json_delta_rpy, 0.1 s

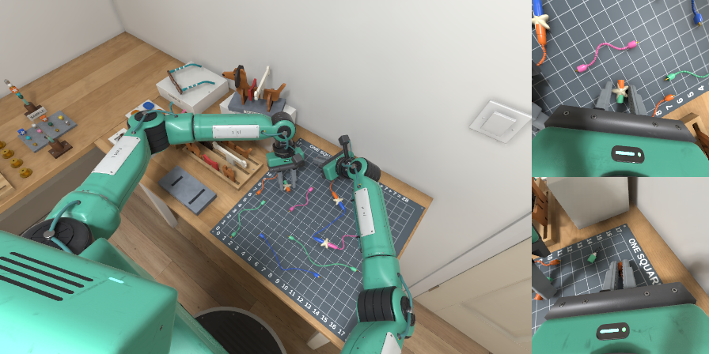R 758 128 820, 20 80 -57, 97 -24 0, 9. L 608 151 820, -25 -31 -92, -79 62 0, 30. Base. Camera 183 -135 1637, 41 37 -83, 63 -77 -3

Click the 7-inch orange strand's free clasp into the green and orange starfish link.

{"right": {"position": {"x": -1.5, "y": -1.1, "z": 7.3}, "rotation": {"roll": 0.0, "pitch": 0.1, "yaw": 0.5}, "grip": 0.00}, "left": {"position": {"x": -0.9, "y": -1.5, "z": 5.3}, "rotation": {"roll": 0.0, "pitch": 0.0, "yaw": 1.0}, "grip": 0.00}}
